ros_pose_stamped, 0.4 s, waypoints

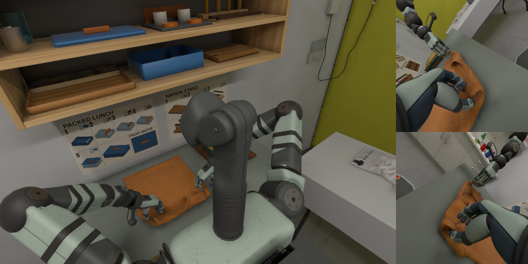R 403 -165 58, -1 0 -100, 10 99 0, 31, tips 12 17 104, 18 61 105, 3 61 105, -11 61 102. L 399 89 60, 0 1 -100, -10 100 1, 30, tips 13 -18 105, 18 -61 105, 4 -61 105, -11 -61 102. Base. Camera -167 189 800, 72 -42 -55, -53 -84 -6
right_pose: {position: {x: 0.4031, y: -0.1652, z: 0.0583}, orientation: {x: -0.052, y: -0.999, z: 0.001, w: 0.003}}
right_gripper: {position: 0.0307}
right_thumb: {thumb_x: 0.0121, thumb_y: 0.0173, thumb_z: 0.1040}
right_index: {index_x: 0.0178, index_y: 0.0607, index_z: 0.1054}
right_middle: {middle_x: 0.0034, middle_y: 0.0606, middle_z: 0.1051}
right_ring: {ring_x: -0.0107, ring_y: 0.0613, ring_z: 0.1021}
left_pose: {position: {x: 0.3988, y: 0.0889, z: 0.0602}, orientation: {x: -0.049, y: 0.999, z: 0.003, w: 0.001}}
left_gripper: {position: 0.0303}
left_thumb: {thumb_x: 0.0126, thumb_y: -0.0178, thumb_z: 0.1046}
left_index: {index_x: 0.0176, index_y: -0.0608, index_z: 0.1052}
left_middle: {middle_x: 0.0035, middle_y: -0.0607, middle_z: 0.1049}
left_ring: {ring_x: -0.0107, ring_y: -0.0610, ring_z: 0.1021}
base: {forward: 0.0000, left: 0.0000, turn_left: 0.000}

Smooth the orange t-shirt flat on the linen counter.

right_pose: {position: {x: 0.4008, y: -0.1671, z: 0.0337}, orientation: {x: -0.052, y: -0.999, z: -0.003, w: -0.001}}
right_gripper: {position: 0.0310}
right_thumb: {thumb_x: 0.0123, thumb_y: 0.0168, thumb_z: 0.1044}
left_pose: {position: {x: 0.3943, y: 0.0910, z: 0.0346}, orientation: {x: -0.054, y: 0.999, z: -0.001, w: -0.001}}
left_gripper: {position: 0.0302}
left_thumb: {thumb_x: 0.0129, thumb_y: -0.0181, thumb_z: 0.1046}
left_middle: {middle_x: 0.0036, middle_y: -0.0607, middle_z: 0.1047}
left_ring: {ring_x: -0.0107, ring_y: -0.0611, ring_z: 0.1020}
base: {forward: 0.0000, left: -0.0001, turn_left: 0.000}
